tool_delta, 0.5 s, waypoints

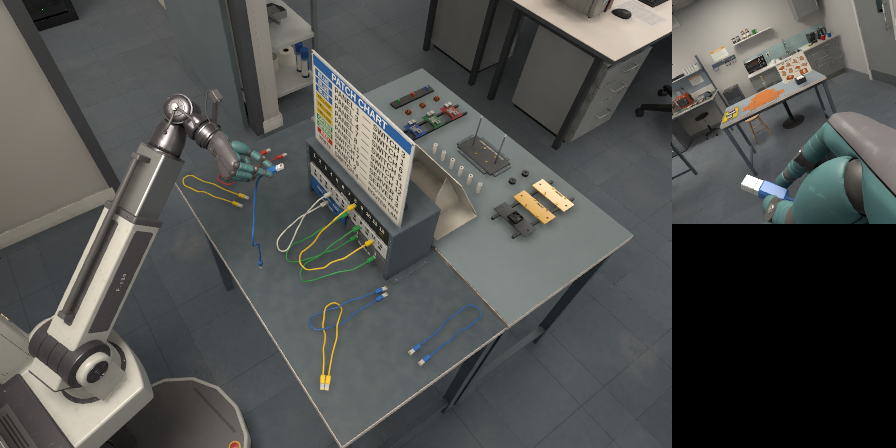R -155 809 755, 88 47 6, 6 0 -100, 0, tips 17 40 122, 15 64 122, 7 32 70, -8 28 64, -17 31 56. Base. Camera 1400, 0 80 59, 100 0 0

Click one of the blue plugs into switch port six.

R500500500500499500500t501512495i502487497m500500501r500500499l500500501 B500500500
